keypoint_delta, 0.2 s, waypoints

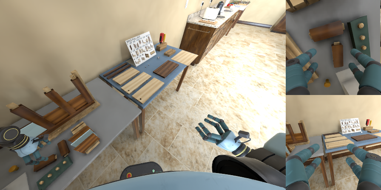R 302 445 193, -58 9 81, 82 7 57, 60, tips 19 -38 131, 19 38 131, -19 38 131, -19 -38 131. L -555 612 95, 1 99 -11, 46 -11 -88, 75, tips 19 46 131, 19 -45 131, -19 -46 131, -19 46 131. Base. Camera 1465, 0 77 64, 100 0 0

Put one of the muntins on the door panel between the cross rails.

R501501500497499498505499503t500499501i500500500m500501500r500499500 L484499454507510524489492525t500500500i500500500m500500500r500500500 B500500500
